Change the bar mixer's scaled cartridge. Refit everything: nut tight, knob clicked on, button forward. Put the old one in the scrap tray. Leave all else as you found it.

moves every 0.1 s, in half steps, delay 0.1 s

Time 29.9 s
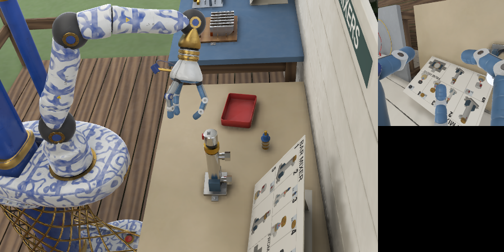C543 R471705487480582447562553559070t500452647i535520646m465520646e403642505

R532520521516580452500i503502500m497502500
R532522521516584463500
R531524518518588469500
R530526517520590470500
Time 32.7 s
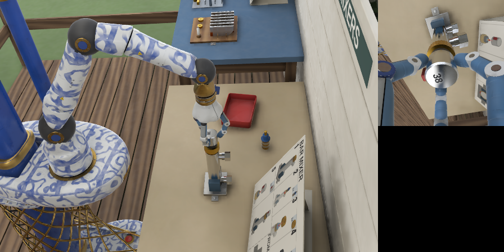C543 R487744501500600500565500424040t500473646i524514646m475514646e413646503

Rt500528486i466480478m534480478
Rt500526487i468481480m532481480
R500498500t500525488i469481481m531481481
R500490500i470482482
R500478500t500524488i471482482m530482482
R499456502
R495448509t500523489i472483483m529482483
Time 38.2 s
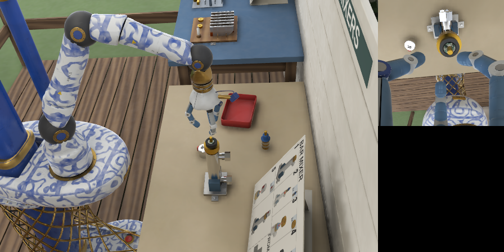C543 R486735505500600501434500425051t500467646i529517646m471516646e410646512

R501550494500504500500t500511500i490495500m510495500
R500542500t500502500i497499499m503499499
R500534500t500506498i492495497m509495497
R500520500t500502500i498498500m503498500
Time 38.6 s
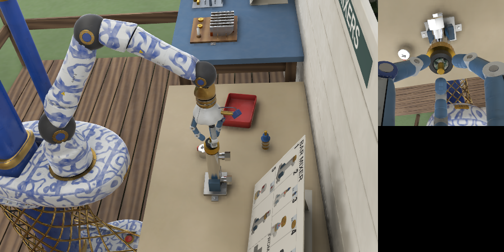C543 R487746500499600500428500430036t500475646i523513646m477513646e415649513

Rt500503500i497498500m503498500
Rt500507498i491495497m508495497
Rt500512495i485491493m515492493
Rt500512495m515491492
Rm515492493
hold
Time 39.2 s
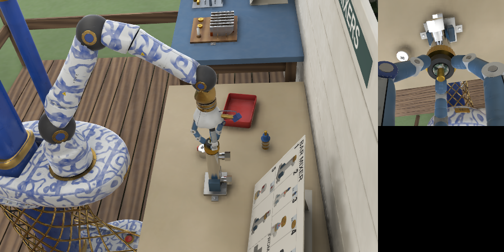C543 R487750500500600500428500430032t500475646i521513646m479512646e416649513

R500490500
R500478500
R499466502
R498458496500502500500
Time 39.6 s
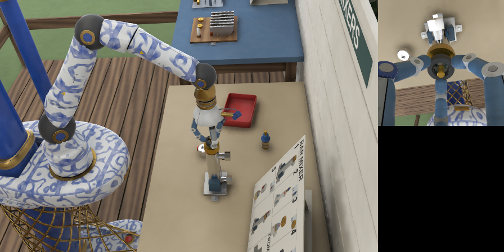C543 R487747500500600500429500430032t500476646i521512646m480512645e415649513

R487452474500506500500
R475450447500512500500
R460468417500516500500
R448490397499520502500
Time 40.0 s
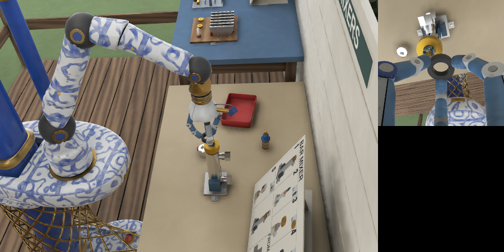C543 R484737493501600500425501434032t500476646i521512646m480512645e410646510

R446514389499524502500
R450536393500526500500
R461568415500528500500
R473596443499528502500
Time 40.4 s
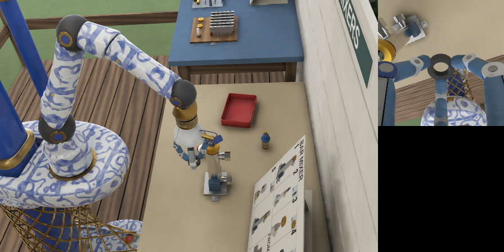C543 R473742471501600501414501448032t500476646i521512646m480512645e406643503

R486618471499526502500
R496626491500522500500
R500626500498522499500
R502624501498522499500
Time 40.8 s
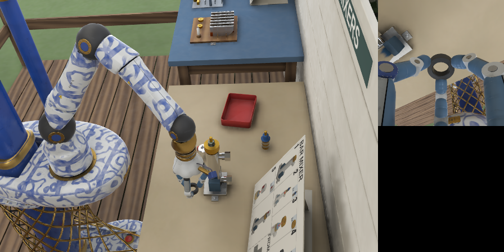C543 R470766466499600501406500465032t500476646i521512646m480512645e418650501

R502614501499520497500
R502600501499516497500
R501576503499510497500
R502556504501506498500
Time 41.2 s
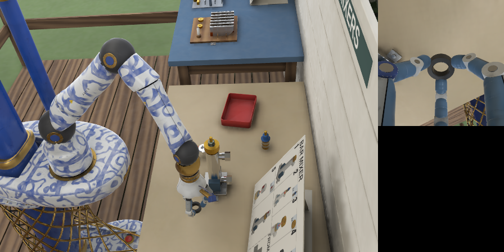C543 R470789465499600500403499478032t500476646i521512646m480512645e431661499

R501544503i485491493m514492494
R502542501
R502538501
R500532500t500508497i489493495m510494495
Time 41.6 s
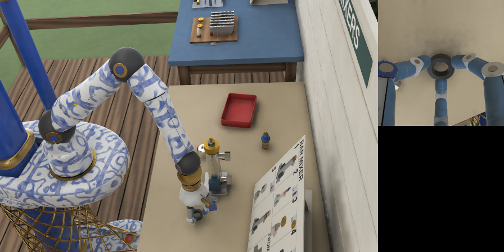C543 R470797466500600501402500479032t500475646i521512646m480512646e437667497

R500520500t500503499i496498499m504498499
R500508500498498499500t500499500i501500500m499500500
R500502500t500499500i501501500m499501500
R500502500500498500500t500498500i502501500m499501500
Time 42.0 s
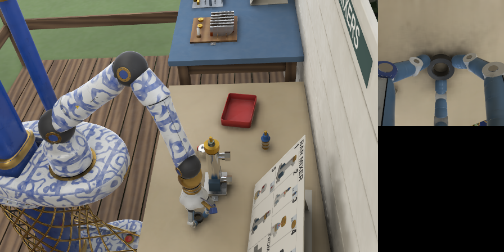C543 R471801466500600500402500478035t500474646i522513646m479512646e439670496

Rt500498500i502501500m498501500
Rt500497500i502501500m498502500
Rt500498500i503501500m497502500
Rt500499500
R500498500
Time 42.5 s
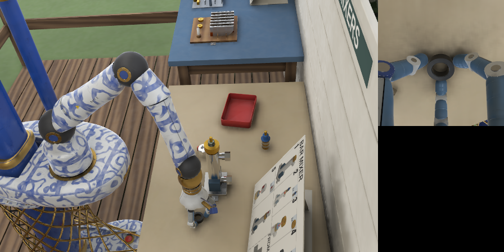C543 R471802466500600500402500478040t500471646i524514645m477514645e439670495

R500484500
R500466500t500497500i503502501m496502501
R498438499t500491500i508505501m491505501
R498414499
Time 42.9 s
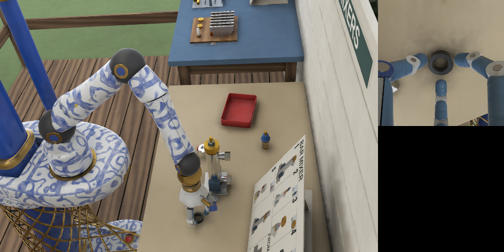C543 R471797466500600500402500478045t500469646i526515646m474515646e437668496

R500394500t500493500
R499384502
R497378501499498502500
R498378499
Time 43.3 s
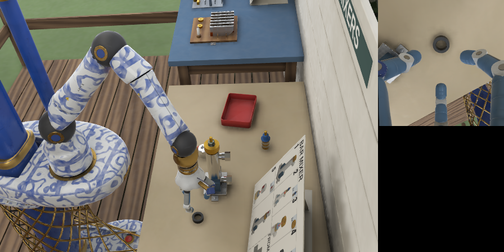C543 R471775466501600500402501478061t500461646i533519647m467519646e426656501

R500378500i501500500
R501380503
R506384517501498503500
R519392536
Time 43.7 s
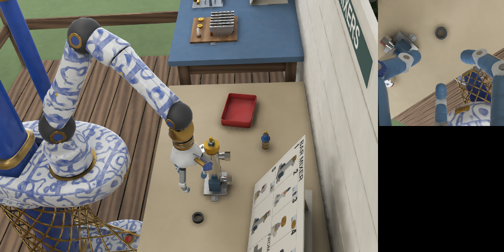C543 R471750466501600500403501477061t500461646i533519647m467519646e412646504

R532416565
R543446589499498502500
R551474605
R552492606502498501500
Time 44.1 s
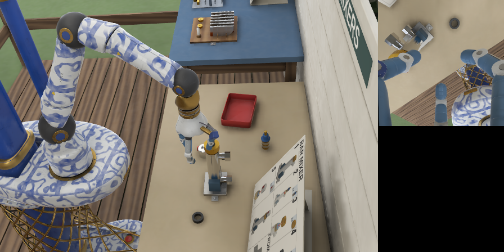C543 R478734481500600499403500475062t500461646i534519647m467519646e406643507

R547514596
R538534579
R523556548501498498500
R510568519t500502500i498499500m502499500
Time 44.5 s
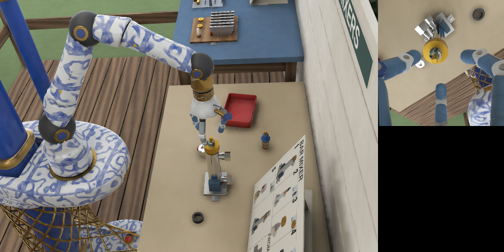C543 R487739499500600500403499475062t500461646i534519647m467519646e411647515

R501564503t500507500i493496500m507496500
R500550500t500511500i490495500m509495500
R500538500t500502500i496498499m504498499
R500530500t500511497i484491494m515491494
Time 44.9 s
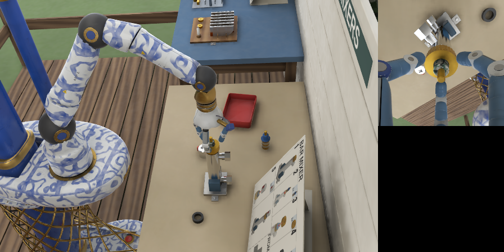C543 R487750500500600500403500474050t500467646i528516647m472516646e416651517

R500520500t500504499i494496498m505497498
Rt500516495i480489492m518489493
Rt500525490i469482483m529483484
R500504500t500528487i465480479m534480480
Rm533480480
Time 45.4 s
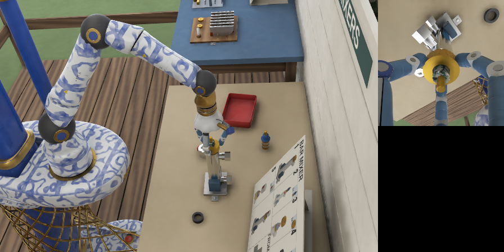C543 R487754500500600500403500474044t500470646i526515646m475515645e417652517

hold
R500504500499498502500
R500504500499484502500
R500504500500464500500
R500504500500430500500
R500504500499402502500
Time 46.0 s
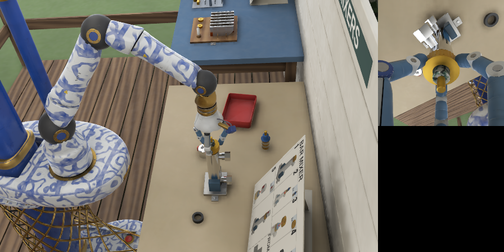C543 R487754500500600500407500463043t500471645i525515645m475515645e417652516

R500502500499386502500
R500502500500382500500
R500504500498382499500
R500502500498382499500
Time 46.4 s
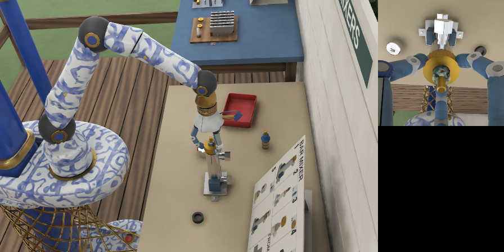C543 R487754500500600500458500409043t500471645i525516645m475515645e417650511

R500502500497382501500
R500502500497382501500
R500502500499382502500
R501502498499382502500
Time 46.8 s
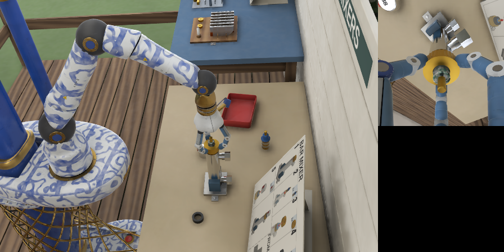C543 R487754500500600500539500408043t500471645i525516645m475515645e417649506

R501504498498382499500
R500502500498382499500
R500502500497384501500
R501504498499384502500
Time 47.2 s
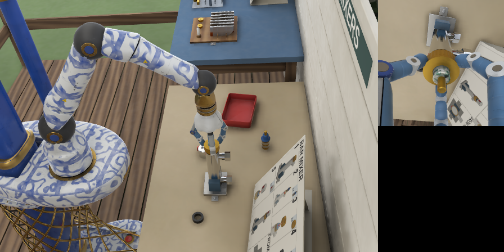C543 R487754500500600500595500468043t500471645i525516645m475515645e417649501

R501502498499382502500
R501502498498382499500i468479480m535481479
R501504498498382499500
R501504498497382501500
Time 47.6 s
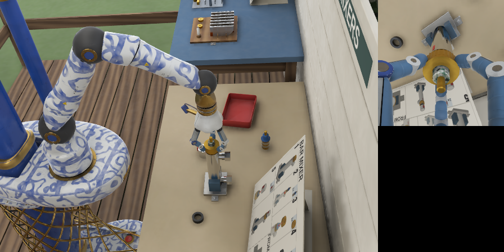C543 R487754500500600500588500548043t500471645i525516645m475515645e417649496

R501504498497382501500
R500504500499382502500
R500504500499384502500
R500504500497384501500
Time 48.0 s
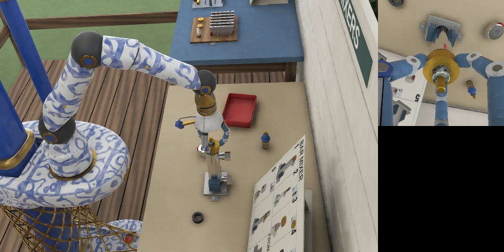C543 R487754500500600500533500595043t500471645i525515645m475516645e417649491

R501504498498382499500
R501504498497382501500
R501504498497382501500
R501504498497382501500
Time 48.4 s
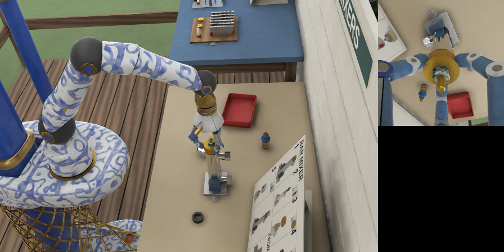C543 R487754500500600500443500582043t500471645i525515645m475516645e417650485

R499504497499382502500
R499504497499386502500
R499504497498398499500
R499504497498412499500e505516459
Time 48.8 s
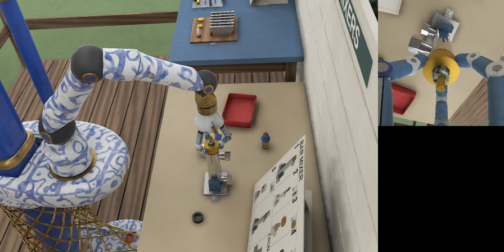C543 R487754501499600500403499523042t500471645i525515645m475516645e418652479

R499506497499424502500e511536428
R499506497500452500500e512536435
hold
hold
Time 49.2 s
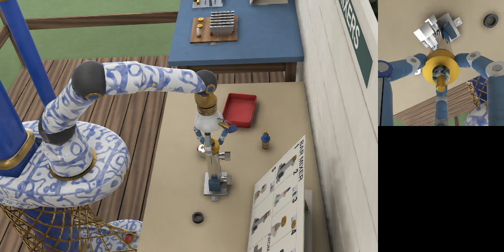C543 R487753501499600501407500464042t500471645i525515645m475516645e419657468

Ri466481480m533480480
R500500500
hold
hold
hold
R500500500
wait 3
